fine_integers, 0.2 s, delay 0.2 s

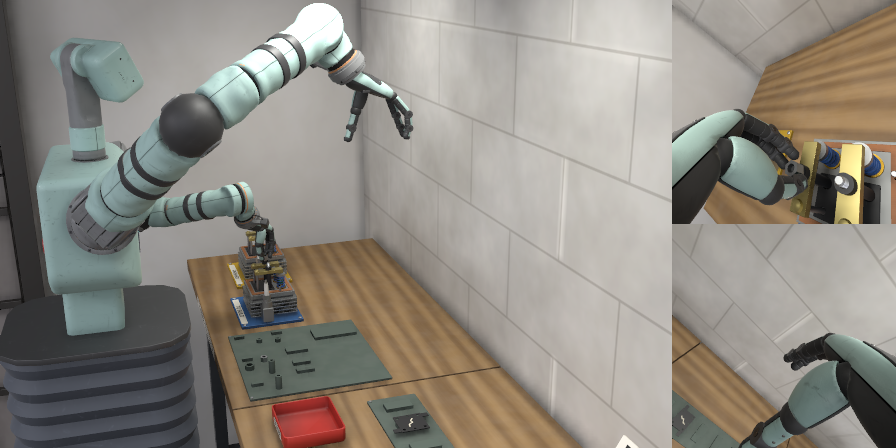R 485 -283 1464, 0 0 -100, 100 0 0, 81, tips 13 -10 103, 18 89 104, 3 90 105. L 378 391 1025, 0 0 -100, -63 -78 0, 15, tips 13 -25 104, 20 -52 106, 5 -53 105. Base. Camera 85 -1639 1756, 22 93 -30, 97 -24 -3
48491,-28307,146417,-22212,-22208,-9,8060,1259,-1033,10330,1784,8897,10428,338,8961,10529,37823,39063,102462,-29598,10505,-32,1542,1325,-2458,10409,2032,-5236,10563,524,-5284,10536,0,0,0

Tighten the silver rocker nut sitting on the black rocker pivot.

48440,-28271,146448,-22215,-22211,-21,8060,1258,-1032,10331,1784,8896,10429,337,8961,10529,37778,39088,102473,-29599,10505,-25,0,1266,-3026,10403,2031,-4650,10561,526,-4539,10509,0,6,3
